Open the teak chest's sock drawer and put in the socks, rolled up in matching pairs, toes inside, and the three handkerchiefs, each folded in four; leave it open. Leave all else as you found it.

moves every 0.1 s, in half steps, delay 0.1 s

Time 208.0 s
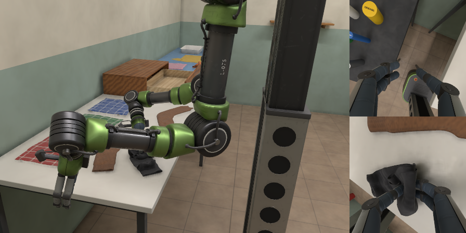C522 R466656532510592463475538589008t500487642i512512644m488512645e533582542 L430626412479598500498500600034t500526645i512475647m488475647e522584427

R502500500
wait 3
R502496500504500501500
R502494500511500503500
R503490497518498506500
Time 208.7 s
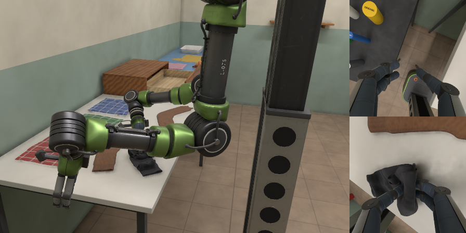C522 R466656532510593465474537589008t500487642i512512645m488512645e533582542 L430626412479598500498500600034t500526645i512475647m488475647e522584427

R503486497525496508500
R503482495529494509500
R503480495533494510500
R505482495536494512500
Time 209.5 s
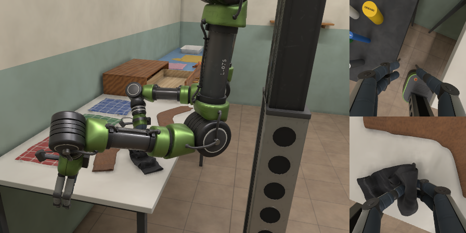C522 R466651531500600499467500594008t500488642i512513645m488513645e545584537 L430626412479598500498500600034t500526645i512475647m488475647e522584427

R504486493534496512500
R504486493534498514500
R506486492534500514500
R504486493536500514500i500478490
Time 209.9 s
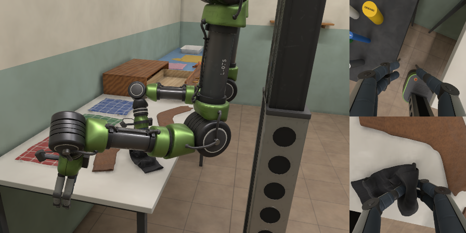C522 R466649531492598520466479591008t500489641i512514646m488514646e550584536 L430626412479598500498500600034t500526645i512475647m488475647e522584427

R506488492536500514500
R504488493536500514500
R506490492536500514500t500521489
R504490491536500514500
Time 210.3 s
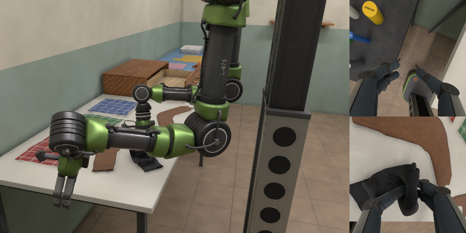C522 R467646530485591540468458585007t500490641i512514646m488514646e554584536 L430626412479598500498500600034t500526645i512475647m488475647e522584427

R504492491536500514500i500477489m500477489
R506494490536500514500
R506496490534500514500
R506500490534500514500
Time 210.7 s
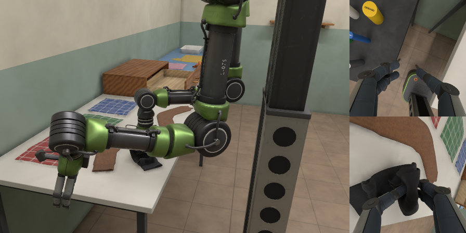C522 R467645529478579558472438574007t500490640i512514646m488514646e556584537 L430626412479598500498500600034t500526645i512475647m488475647e522584427

R506502490536500514500
R506504490536500514500
R506506490536500514500
R506508490536500514500
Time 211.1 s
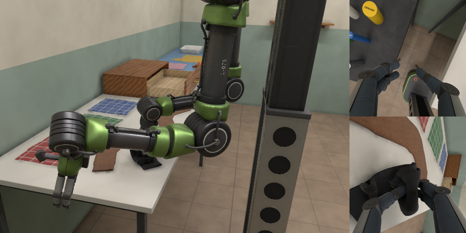C522 R467645528472563573478422559007t500491640i512514646m488515646e555584538 L430626412479598500498500600034t500526645i512475647m488475647e522584427

R506510490536500514500
R506510490534500512500
R506510490529500511500
R504508493523500511500
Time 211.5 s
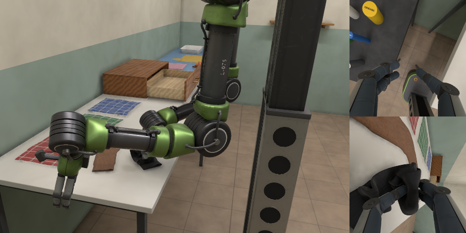C522 R468646526468545584484411542006t500491640i512515646m488515647e551584536 L430626412479598500498500600034t500526645i512475647m488475647e522584427

R505508495518500508500
hold
hold
hold
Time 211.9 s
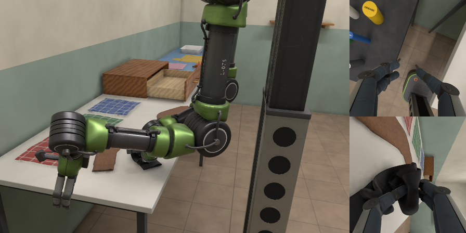C522 R468647525467535588488406533006t500492640i512515646m488515647e548584533 L430626412479598500498500600034t500526645i512475647m488475647e522584427

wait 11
R503502497500496500500
R507504494498492499500
R508506492495490497500
R508506492493488498500
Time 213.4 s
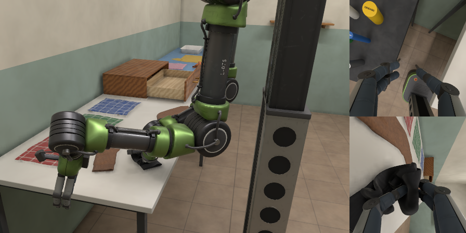C522 R469648525465535587487406533006t500492640i512515646m488515647e549584534 L430626412479598500498500600034t500526645i512475647m488475647e522584427

R508508490491488498500
R508508490491488496500
R509506487488492495500
R509502487484496492500
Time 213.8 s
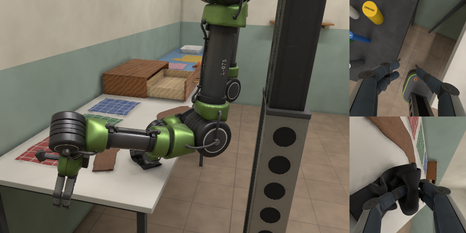C522 R470649523460540583483408536006t500492640i512515646m488515647e551584536 L430626412479598500498500600034t500526645i512475647m488475647e522584427

R510500483479498491500
R511500485479500491500
R509500487481500490500
R506500492484500492500
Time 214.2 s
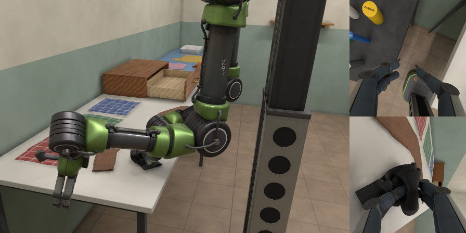C522 R471650520461550577478413545006t500491640i512515646m488515647e553584537 L430626412479598500498500600034t500526645i512475647m488475647e522584427

R503500497486500493500
R502500500488500495500t500518491i500477489m500477489
R502500500488500495500t500516493i500480491m500479491
R503500497486500495500t500515494i500481491m500480491
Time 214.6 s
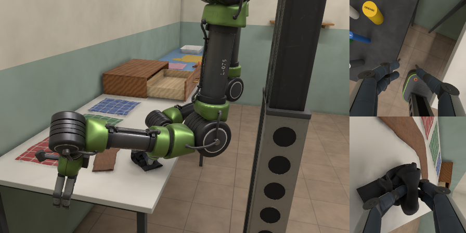C522 R471650519463558573474419552006t500491640i512514646m488515647e555584538 L430626412479598500498500600034t500526645i512475647m488475647e522584427

R503498497486500493500t500510497i500486494m500485494
R504500499486500493500t500499502i500496498m500496498
R503502497481500490500t500491504i500503500m500503500
R505502495477500489500t500489504i500506500m500506500
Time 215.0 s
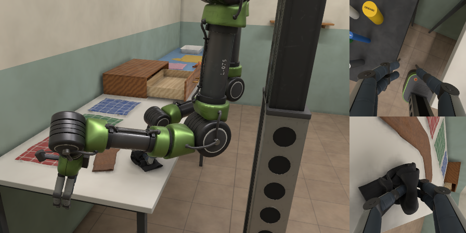C522 R472651519466565568471424558008t500489642i512515646m488515647e556584539 L430626412479598500498500600034t500526645i512475647m488475647e522584427

R504502493472500486500t500489503i500506500m500506500
R506504492470500485500t500491502i500505500m500506500
R506504492467500483500t500495500
R506502492465500484500i500503500m500503500
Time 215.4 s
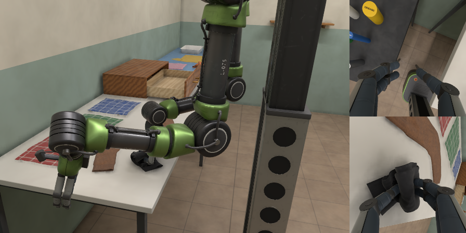C522 R472652517471577557466436569027t500477646i512521647m488521647e557584539 L430626412479598500498500600034t500526645i512475647m488475647e522584427

R504500493465500484500t500499499i500503500m500502500
R504500493465500484500t500497500i500504500m500503500
R505500495470500485500t500497500i500504500m500503500
R505498495472500486500t500496500i500504500m500503500
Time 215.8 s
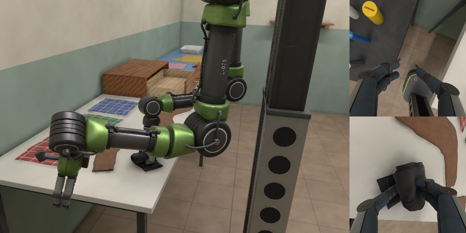C522 R473652515479589541461454580033t500474646i512524647m488525647e558584538 L430626412479598500498500600034t500526645i512475647m488475647e522584427

R505496495477500489500t500496500i500504500m500503500
R505496495479500491500m500503500
R503496497486500493500t500499500m500503499
hold
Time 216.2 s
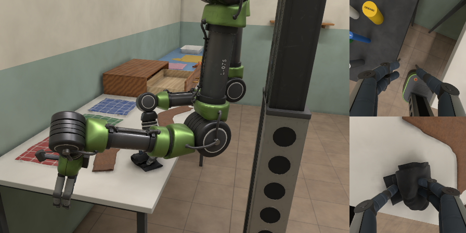C522 R474652514486595527458469585042t500470646i512529647m488529647e557584537 L430626412479598500498500600034t500526645i512475647m488475647e522584427

R502498500
hold
Rm500499500
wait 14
R500492500493508498500
